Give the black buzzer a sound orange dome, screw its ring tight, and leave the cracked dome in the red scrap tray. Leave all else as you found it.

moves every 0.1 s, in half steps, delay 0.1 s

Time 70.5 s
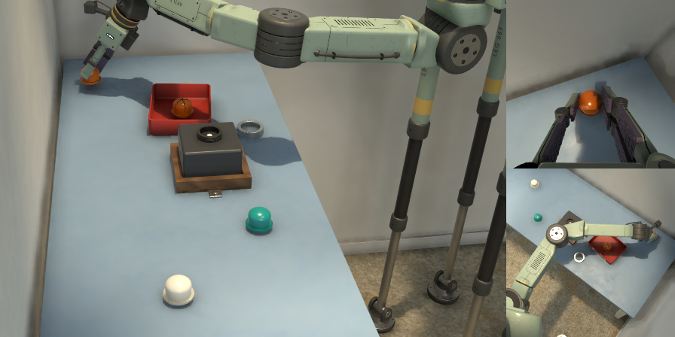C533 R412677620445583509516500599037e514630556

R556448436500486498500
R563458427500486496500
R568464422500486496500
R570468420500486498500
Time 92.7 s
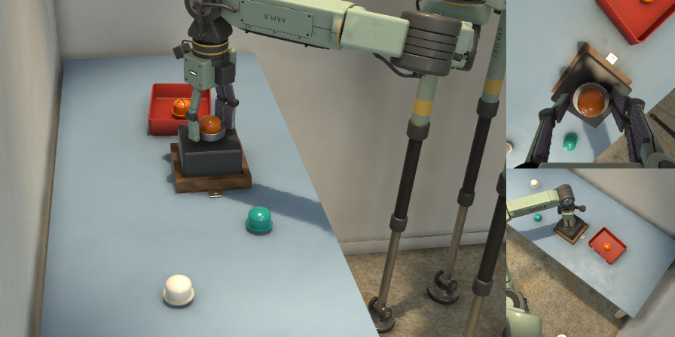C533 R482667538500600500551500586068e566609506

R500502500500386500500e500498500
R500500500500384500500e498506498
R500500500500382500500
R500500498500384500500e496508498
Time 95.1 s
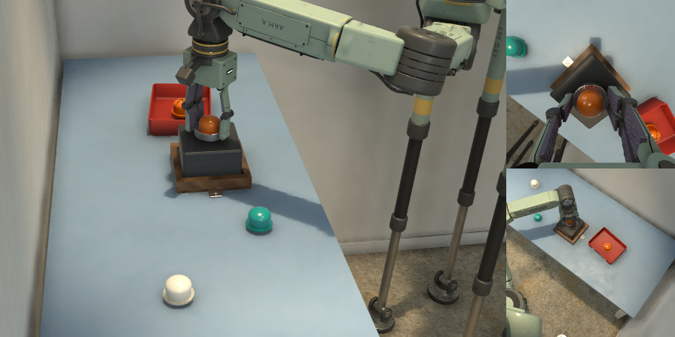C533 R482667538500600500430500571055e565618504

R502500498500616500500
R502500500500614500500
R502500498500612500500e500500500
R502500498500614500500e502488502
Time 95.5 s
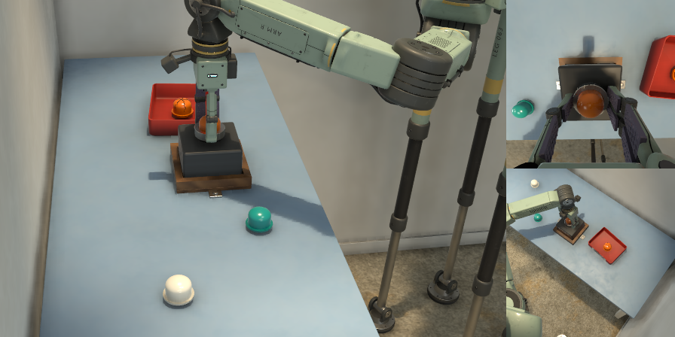C533 R481667538500600500495500600055e564622503

R502500498500614500500
R502502498498614500500
R502502498498614500500
R502502498498616500500e500490502
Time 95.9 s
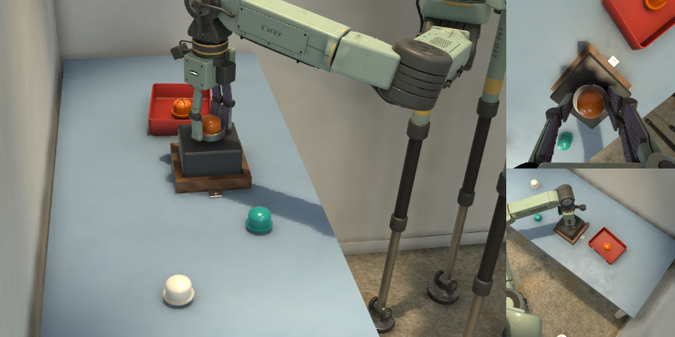C533 R482668538500600500576500565055e563624503

R502500498500616500500
R500500496500614500500
R500502496498612500500e498502500
R500502496498616500500e504484502
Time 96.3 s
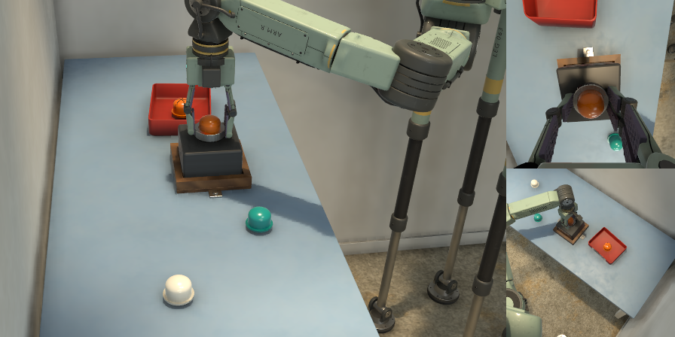C533 R482668538500600501600500499055e564623503

R500502496498614500500
R500502496500614500500
R500502496500616500500
R498502498500614500500
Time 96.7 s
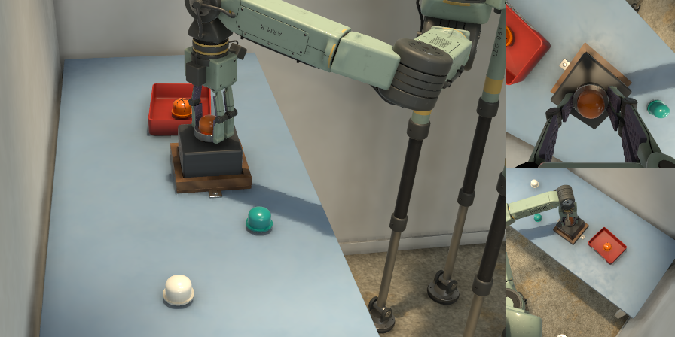C533 R482668538500600500560500420055e564624503

R498502498500616500500
R498502498500608500500
R500502498500566500500
R498502498500526500500
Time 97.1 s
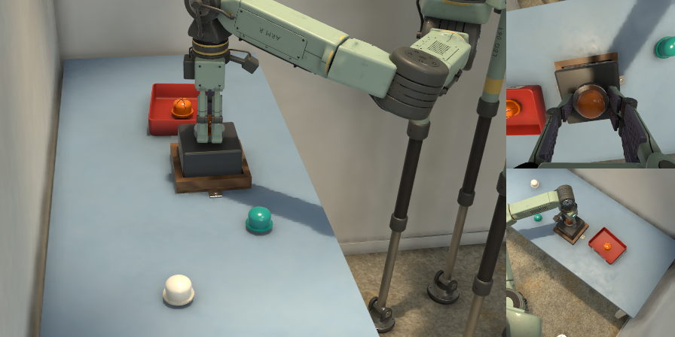C533 R482668538500600500487500401055e563627503

hold
hold
R498502498500494500515
R498502498500484500513
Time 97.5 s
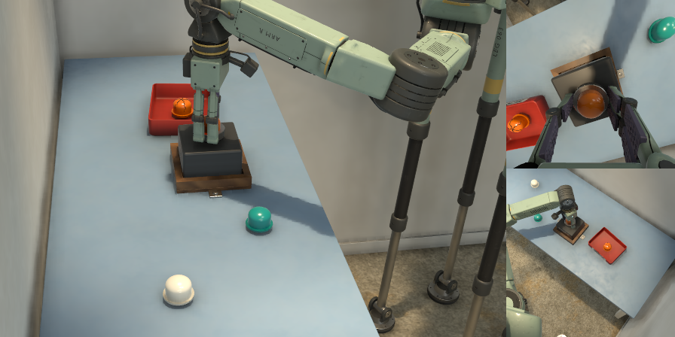C533 R482668538500600500482500402056e562627503

R500500500500464500500
R500498502500442500500e512470501
R500500500500418500500e515452504
R500500498500400500500
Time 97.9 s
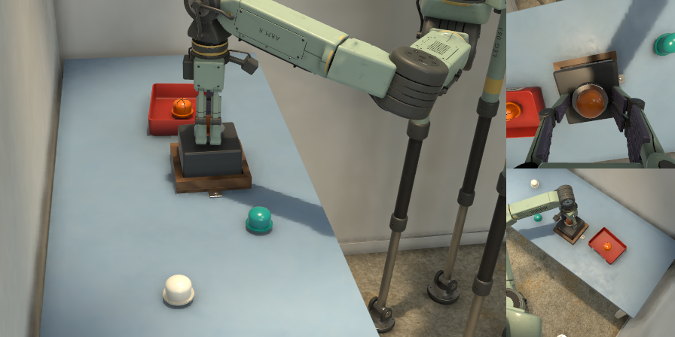C533 R482668538500600500512500401068e564621503

R500500500500394500500
R500498500500392500500
R500500500500392500500
R500500500500392502500e506486501
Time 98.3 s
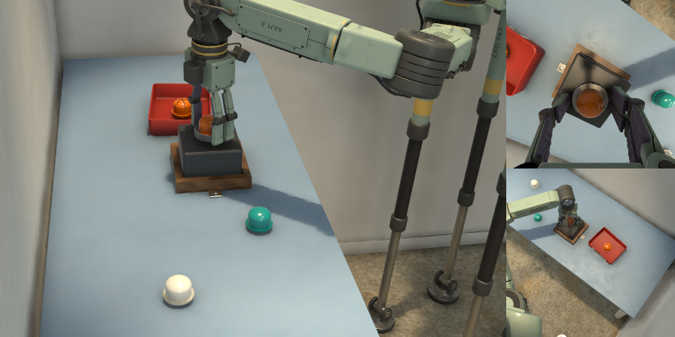C533 R482668538500600500577499436068e565616504

R500500500500392500500
R500500500500394500500
R500498500500392500500
R502498500500394500500
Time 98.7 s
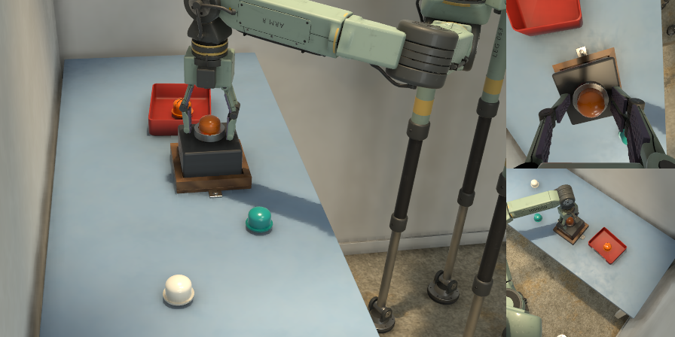C533 R482668538500600500600500499068e565613505

R500500500500394500500
R500500500500392500500e502490502
R500500500500390500500e502502498
R500500500500392500500e499516494
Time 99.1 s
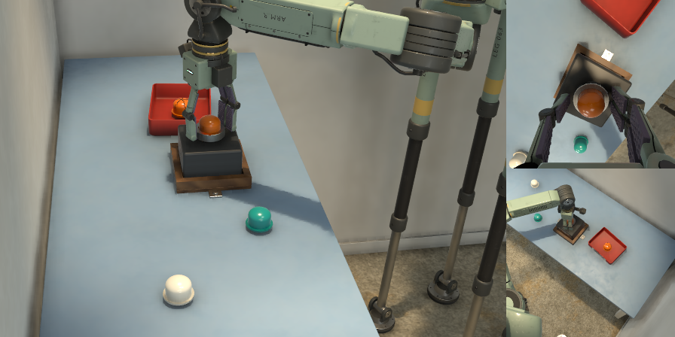C533 R482668538500600500565500576068e566609506

R500500500500394500500
R500500500500392500500e502494502
R500498500500392500500e500502500
R500500500500396500500
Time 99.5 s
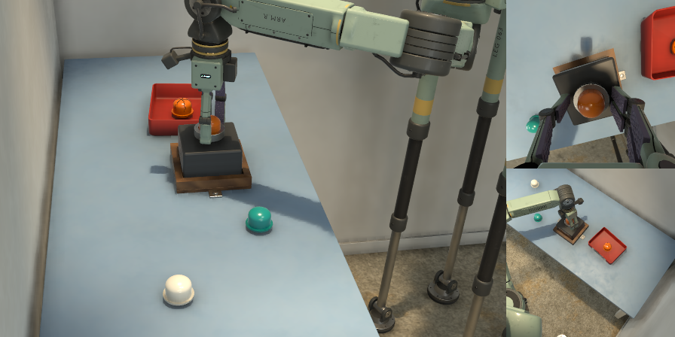C533 R482668538500600500494500600068e566610506

R500500500500410500500
R500500500500430500475e500498500
R500500500500462500500
R500500500500490500500
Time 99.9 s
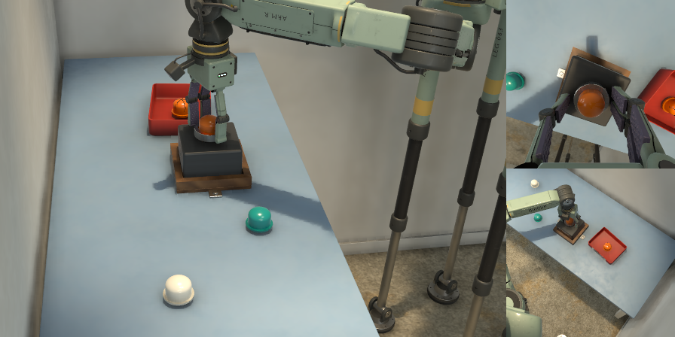C533 R482668538500600500440500580065e566610506

R500500500500518500500
R502500500500542500500
R500500498500574500500
R500500498500600500500
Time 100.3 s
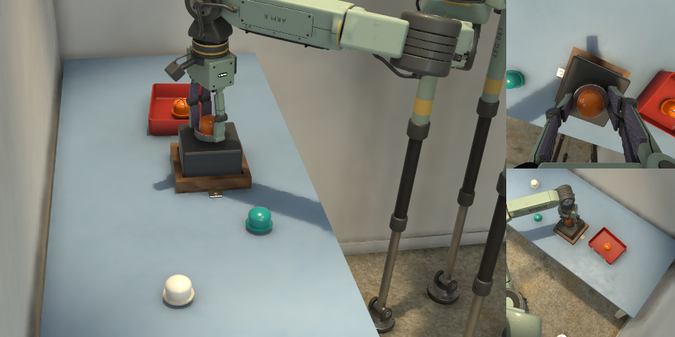C533 R482668538500600500455500589055e566612505

R500502498500612500500
R502502498500614500500
R502502498500614500500
R502502498500614500500
